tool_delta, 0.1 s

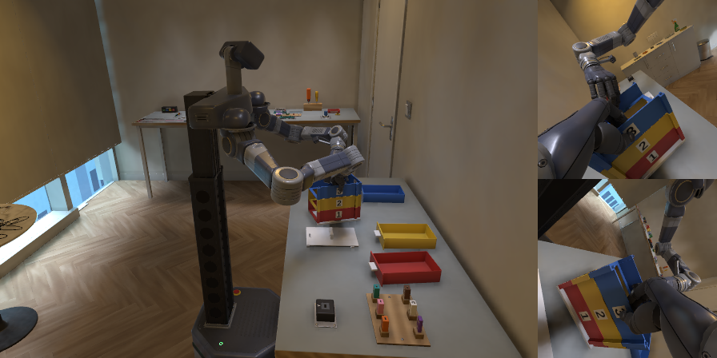R 267 575 1344, 31 90 31, -50 -12 86, 0, tips 16 43 123, 21 56 125, 5 52 125, -13 48 122, -28 50 109. L 248 586 1464, -17 94 -29, 7 31 95, 0, tips 15 -43 123, 21 -55 126, 5 -51 125, -13 -47 121, -28 -49 110. Base. Camera 1570, -1 36 93, 100 4 0

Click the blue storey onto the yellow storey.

R501501503500500500500t506544468i499471483m500484490r502496498l500500500 L500501503500500500500t501457471i498535478m501516491r501504498l500500500 B500500500
